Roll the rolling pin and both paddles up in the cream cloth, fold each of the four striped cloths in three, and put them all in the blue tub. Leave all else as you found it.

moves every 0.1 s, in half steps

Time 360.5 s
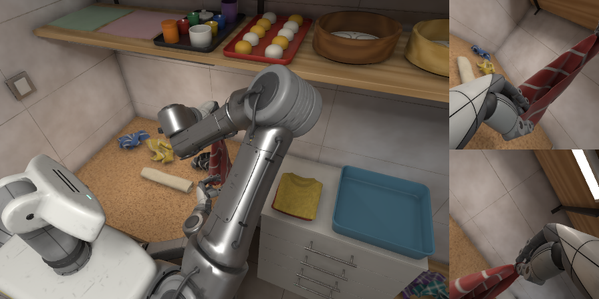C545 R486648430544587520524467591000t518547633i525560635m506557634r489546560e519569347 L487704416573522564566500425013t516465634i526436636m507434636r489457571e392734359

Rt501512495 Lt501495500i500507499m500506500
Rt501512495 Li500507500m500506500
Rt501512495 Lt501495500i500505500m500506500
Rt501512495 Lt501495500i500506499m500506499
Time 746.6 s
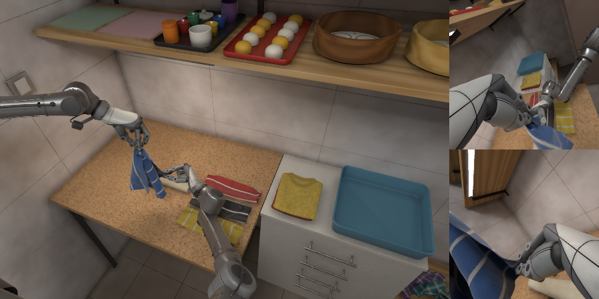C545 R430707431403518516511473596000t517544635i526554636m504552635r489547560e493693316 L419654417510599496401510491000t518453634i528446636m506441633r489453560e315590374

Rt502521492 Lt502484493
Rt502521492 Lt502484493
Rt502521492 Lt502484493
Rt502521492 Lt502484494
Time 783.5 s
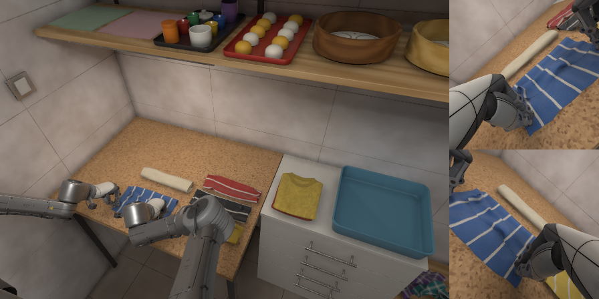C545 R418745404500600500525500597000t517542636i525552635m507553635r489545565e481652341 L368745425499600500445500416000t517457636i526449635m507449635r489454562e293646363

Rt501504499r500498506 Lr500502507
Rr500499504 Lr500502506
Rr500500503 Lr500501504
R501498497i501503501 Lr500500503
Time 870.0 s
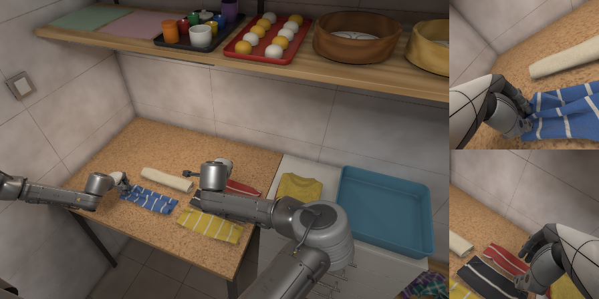C545 R483694410489598514532490594032t515526634i525575635m506574635r489543571e539624314 L373747444500600505502505400006t517461634i526439636m506439635r489457572e309650376

Li500505500m500505500
L500496500t501496500i500506500m500505500
Li500506500m500505500
Lt501496500i500506499m500505500
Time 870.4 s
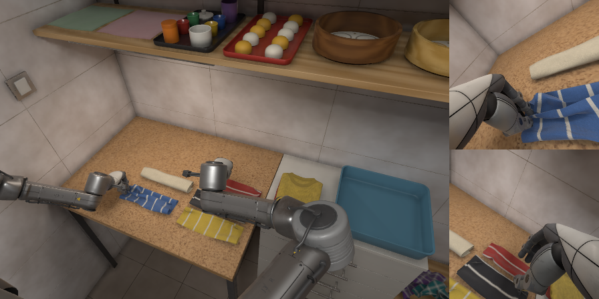C545 R483694410489598514532490594032t515526634i525575635m506574635r489543571e539624314 L373747445500600505502505400000t517460635i526444636m507444636r489457572e309650376

Lt501495500m500506500
Lt501496499i499503499m500503499
Lt501490497i498505498m500506497r500500499
Lt502483494i497509496m499509494r500500497
Lt502478492i497511496m499511494
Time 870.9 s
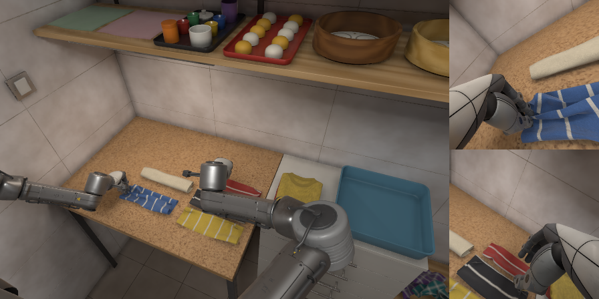C545 R483694410489598514532490594032t515526634i525575635m506574635r489543571e539624314 L373747445500600505502505400000t517459635i526446636m507446636r489456570e309650376

Lt502479492r500500497
Lt502479493r500500497
Lt502479493r500500497
Lt502479492r500500497
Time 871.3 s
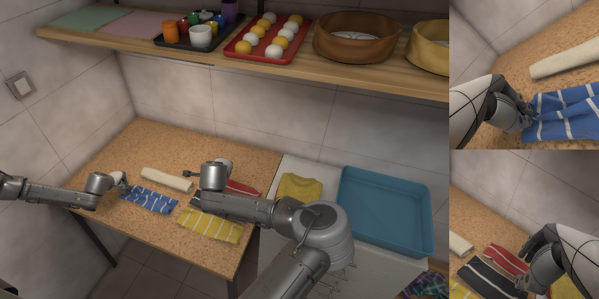C545 R483694410489598514532490594032t515526634i525575635m506574635r489543571e539624314 L373747445500600505502505400000t517458635i527447635m508446636r489456566e309650376

Lt502479492r500499497
Lt502479492r500499497
L501496497t502479492r500499497
L501492497t502479492r500499497
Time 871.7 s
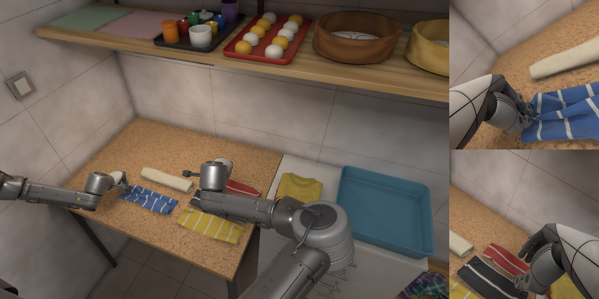C545 R483694410489598514532490594032t515526634i525575635m506574635r489543571e539624314 L373747445500600505502505400000t517458635i527447635m508446636r489455563e309650376

L502486499t502479492
L502484499t502479492r500499499
L501484497t502479492r500499499
L501486497t502479492
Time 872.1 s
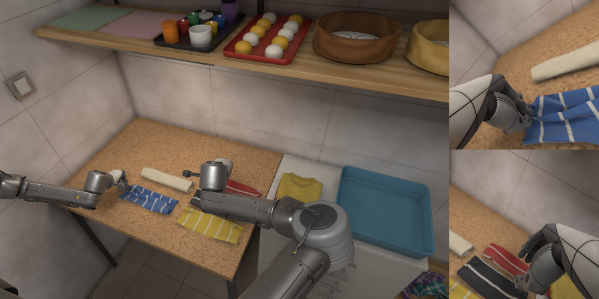C545 R483694410489598514532490594032t515526634i525575635m506574635r489543571e539624314 L373744445500600505502505400000t517458635i527447635m508446636r489454560e309648376

L502488496t502479492
L502492496t502479492
Lt502479492
Lt502479492
Lt502479492
Lt502479492
Lt502479492
Lt502479492
L502496499t502479492
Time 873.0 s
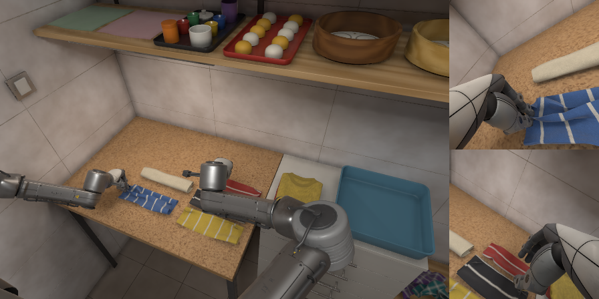C545 R483694410489598514532490594032t515526634i525575635m506574635r489543571e539624314 L373743445500600505502505400000t517458635i527447635m508446636r489454560e308647376

L503492498498500504500t502479492
L509490500497502506500t502479492
L514488501495502512500t502479492
L516490505494504513500t502479492
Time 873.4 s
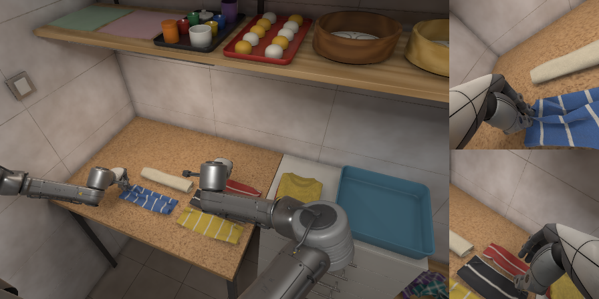C545 R483694410489598514532490594032t515526634i525575635m506574635r489543571e539624314 L375742445494600502501502400000t517458635i527447635m508446636r489454560e311646377

L518496504492504514500t502479492
L516500505492504514500t502479492
L516504505495504512500t502479492
L511508503498504508500t502479492
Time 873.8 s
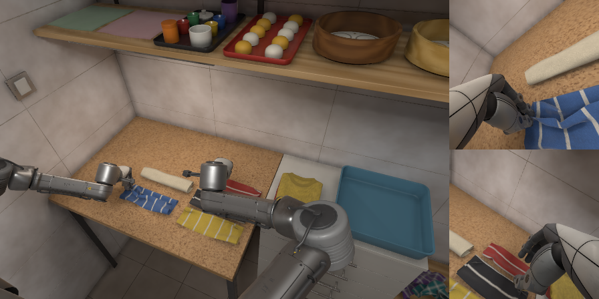C545 R483694410489598514532490594032t515526634i525575635m506574635r489543571e539624314 L377742446487599498498497400000t517458635i527447635m508446636r489454560e317646381

L505510497t502479492
L500510496t502479492
L498508492500500500500t502479492e509504504
L499504494t502479492
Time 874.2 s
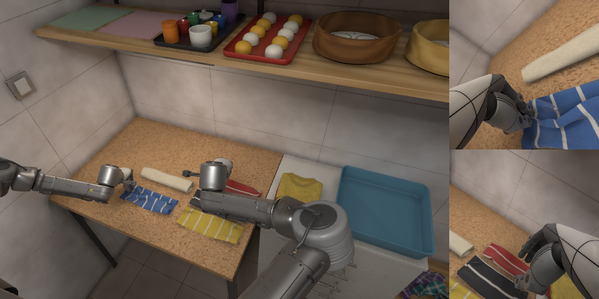C545 R483694410489598514532490594032t515526634i525575635m506574635r489543571e539624314 L377745446485599497497497400000t517458635i527447635m508446636r489454560e318647382

L500500496t502479492
Lt502479492
Lt502479492
Lt502479492
L501498497t502479492
Lt502479492
Lt502479492
L500502496t502479492
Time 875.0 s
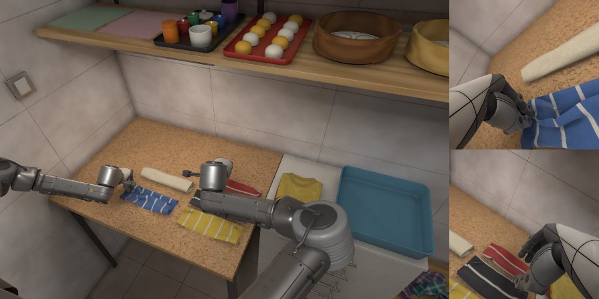C545 R483694410489598514532490594032t515526634i525575635m506574635r489543571e539624314 L377745446485599497497497400000t517458635i527447635m508446636r489454560e318647382

L499504494t502479492
L499506494498500501500t502479492
L498506492t502480492
L496506489t502480492
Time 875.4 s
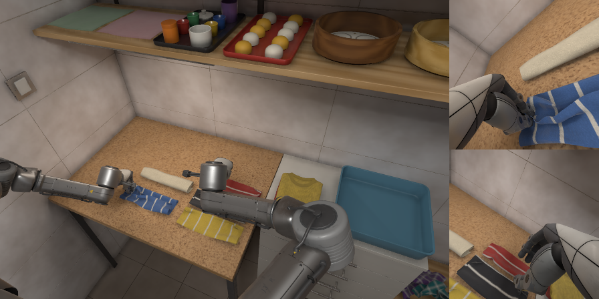C545 R483694410489598514532490594032t515526634i525575635m506574635r489543571e539624314 L377747445485599496497496400000t517458635i527447635m508446636r489454560e318647382

L492504486t502479492
L490500487t502479492
L490498487t502479492
L490498487t502479492
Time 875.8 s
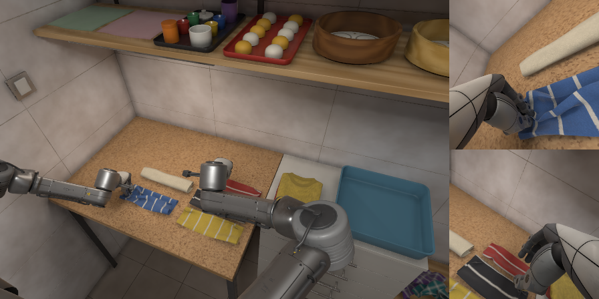C545 R483694410489598514532490594032t515526634i525575635m506574635r489543571e539624314 L375748442485599496497496400000t517458635i527447635m508446636r489454560e317648381

L492498486t502479492
L492498486t502479492
L492498486t502479492
L490498487t502479492
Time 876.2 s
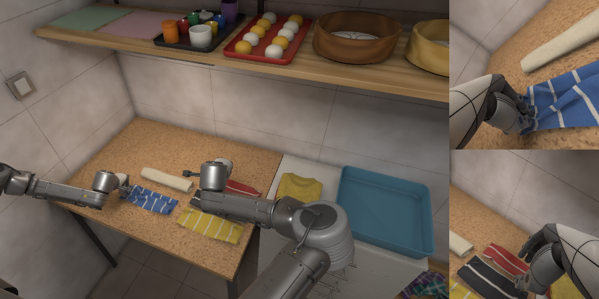C545 R483694410489598514532490594032t515526634i525575635m506574635r489543571e539624314 L373748440485599496497496400000t517458635i527447635m508446636r489454560e314647379

L493498488t502479492
L495496491t502479492
L496496493t502479492
Lt502479492
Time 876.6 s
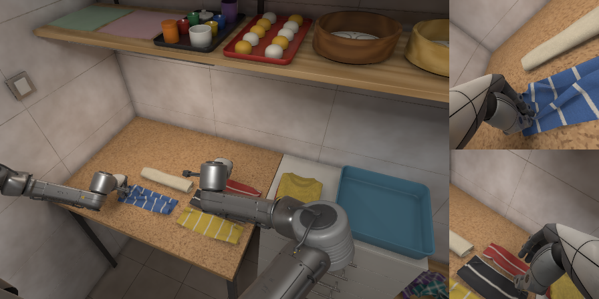C545 R483694410489598514532490594032t515526634i525575635m506574635r489543571e539624314 L372748439485599496497496400000t517458635i527447635m508446636r489454560e313647379

Lt502479492
Lt502479492
Lt502479492
Lt502479492
Lt502479492
L501496497t502479492
L502490499t502479492
L503486501t502479492
L505482502502500499500t502479492
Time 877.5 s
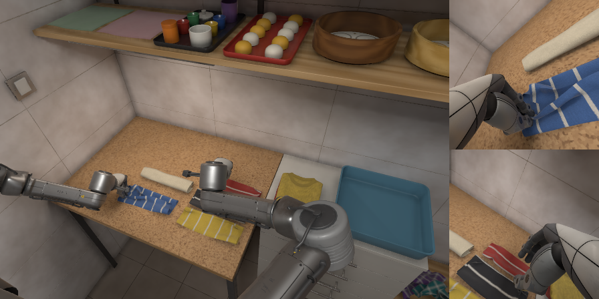C545 R483694410489598514532490594032t515526634i525575635m506574635r489543571e539624314 L372746439485599496497496400000t517458635i527447635m508446636r489454560e313646379

L507480505t502479492
L509480508t502479492
L511482512t502479492
L515484514t502479492e522490515
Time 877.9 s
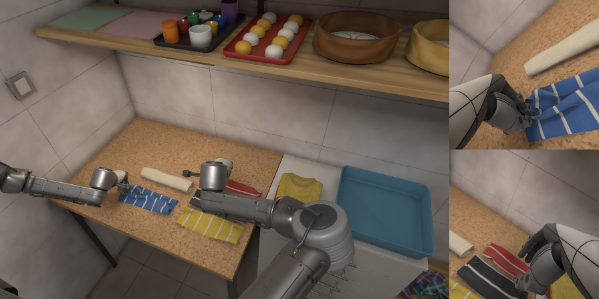C545 R483694410489598514532490594032t515526634i525575635m506574635r489543571e539624314 L373743441485599497497496400000t517458635i527447635m508446636r489454560e313645379

L519488517t502479492e524498514
L520494519498500501500t502479492e526504513
L518502515498500504500t502479492e527510512
L516506512t502479492e531510514
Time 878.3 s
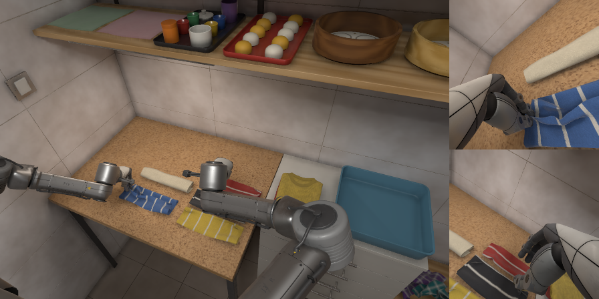C545 R483694410489598514532490594032t515526634i525575635m506574635r489543571e539624314 L377742445484599496497495400000t517458635i527447635m508446636r489454560e318645382

L510512506499502503500t502479492
L504514502t502479492
L502516499t502479492
L501514497t502479493
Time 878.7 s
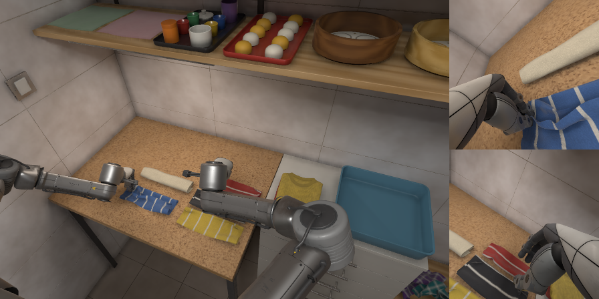C545 R483694410489598514532490594032t515526634i525575635m506574635r489543571e539624314 L378746446483598495496494400000t517458635i527447635m508446636r489454560e321647383

L501510497t502479493
Lt502479492
Lt502479492
Lt502479492m498511494
Lt502479492
Lt502479492
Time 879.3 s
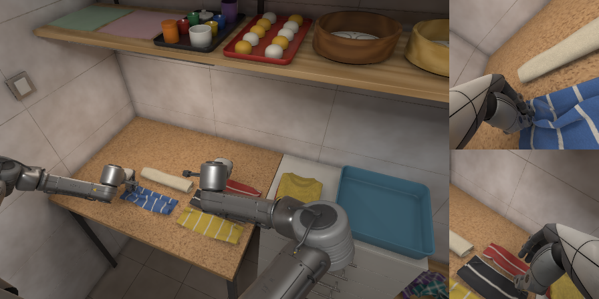C545 R483694410489598514532490594032t515526634i525575635m506574635r489543571e539624314 L378747446483598495496495400000t517458635i527447635m509446636r489454560e321648383

L501500497t502480492
Lt502480492
L501500497t502480492
L501500497t502479493
Lt502479493
L501500497t502479493
Lt502479492
Lt502479492
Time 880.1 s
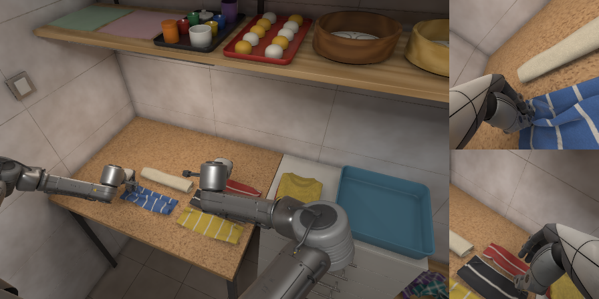C545 R483694410489598514532490594032t515526634i525575635m506574635r489543571e539624314 L378747447483598495496495400000t517458635i527447635m509446636r489454560e321648383

Lt502479492
Lt502479492
L499500494t502479492
L495500491t502479492
L491500489t502479492
L490500487t502479492
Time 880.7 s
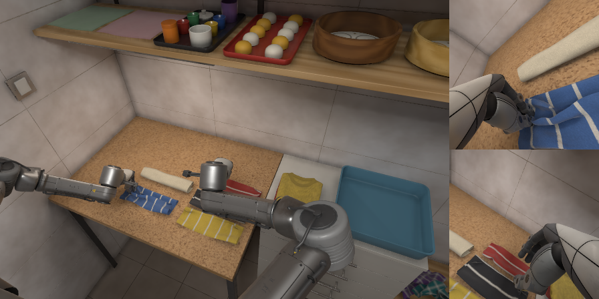C545 R483694410489598514532490594032t515526634i525575635m506574635r489543571e539624314 L378748446483599495496495400000t517458635i527447635m509446636r489454560e320648382

L490498487t502479492
L490498487t502479492
L490500487t502479492
L493500488t502479492
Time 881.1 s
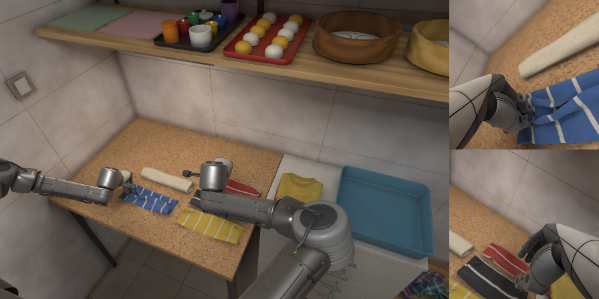C545 R483694410489598514532490594032t515526634i525575635m506574635r489543571e539624314 L376748443483598495496495400000t517458635i527447635m509446636r489454560e318648381

L491500489t502479492
L490500487t502479492
L490498487t502479492
L490498487t502479492
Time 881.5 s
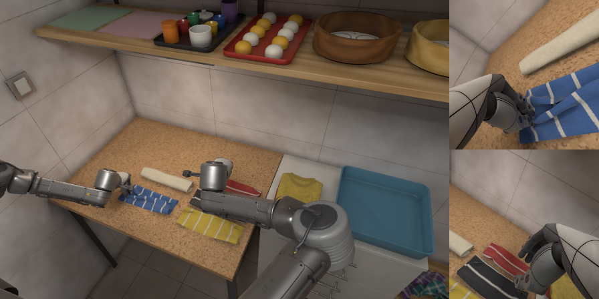C545 R483694410489598514532490594032t515526634i525575635m506574635r489543571e539624314 L374748442483599495496495400000t517458635i527447635m509446636r489454560e316647380

L490500487t502479492
L493498488t502479492
L494498490t502479492
Lt502479492
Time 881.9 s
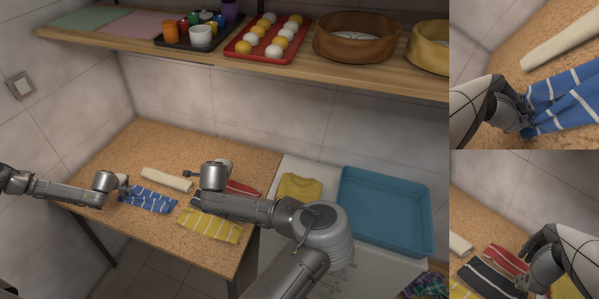C545 R483694410489598514532490594032t515526634i525575635m506574635r489543571e539624314 L372747440483598495496495400000t517458635i527447635m509446636r489454560e314647379

Lt502479492
Lt502479492
Lt502479492
L500500496t502479492
L496500493t502479492
L494500490t502479492
